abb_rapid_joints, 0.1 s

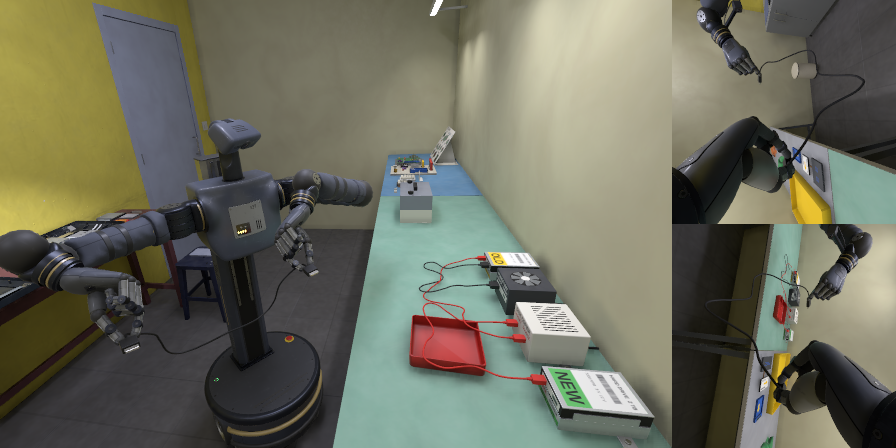R joints 92 73 -65 76 120 -71 -100, 600 -446 264, 72 -3 -69, 4 100 0, 2, tips 13 34 125, 16 56 126, 7 45 62, -10 44 56, -22 42 51. L joints 94 15 -70 88 69 -59 -32, 616 -91 264, 72 -3 -69, 4 100 -1, 2, tips 14 -34 123, 18 -57 125, 6 -45 63, -10 -43 56, -22 -41 51. Torso joints 585. Base. Camera 1199 -446 627, -73 57 -37, 63 77 -6
T_ROB_R: MoveAbsJ [91.7,72.9,-65.4,76.2,119.8,-71.0,-99.6], vmax, fine, tool0;
T_ROB_R: g_MoveTo 2.0;
T_ROB_R: Set_thumb [13.2,33.7,124.6];
T_ROB_R: Set_index [16.0,56.4,125.5];
T_ROB_R: Set_middle [6.6,44.9,62.3];
T_ROB_R: Set_ring [-9.9,43.8,55.5];
T_ROB_R: Set_little [-21.8,42.4,50.9];
T_ROB_L: MoveAbsJ [94.5,15.0,-70.4,87.6,69.2,-59.3,-31.9], vmax, fine, tool0;
T_ROB_L: g_MoveTo 2.1;
T_ROB_L: Set_thumb [14.2,-33.8,123.5];
T_ROB_L: Set_index [18.2,-56.9,124.8];
T_ROB_L: Set_middle [6.3,-44.7,63.1];
T_ROB_L: Set_ring [-10.2,-42.9,56.1];
T_ROB_L: Set_little [-22.1,-41.3,50.9];
Set_torso [585.2];
Set_base [0.0,0.0,0.0];

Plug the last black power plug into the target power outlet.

T_ROB_R: MoveAbsJ [91.7,72.9,-65.4,76.3,119.8,-71.0,-99.5], vmax, fine, tool0;
T_ROB_R: g_MoveTo 0.0;
T_ROB_R: Set_thumb [16.1,51.8,118.5];
T_ROB_R: Set_index [18.9,39.5,118.6];
T_ROB_R: Set_middle [6.5,45.3,62.5];
T_ROB_R: Set_ring [-10.1,43.5,55.6];
T_ROB_R: Set_little [-21.4,42.4,51.2];
T_ROB_L: MoveAbsJ [94.5,15.0,-70.4,87.6,69.3,-59.3,-31.9], vmax, fine, tool0;
T_ROB_L: g_MoveTo 0.0;
T_ROB_L: Set_thumb [18.1,-56.2,114.4];
T_ROB_L: Set_index [20.5,-35.5,114.2];
T_ROB_L: Set_middle [6.3,-44.8,63.5];
T_ROB_L: Set_ring [-10.4,-42.7,56.4];
T_ROB_L: Set_little [-21.8,-41.3,51.4];
Set_base [58.5,0.0,0.0];
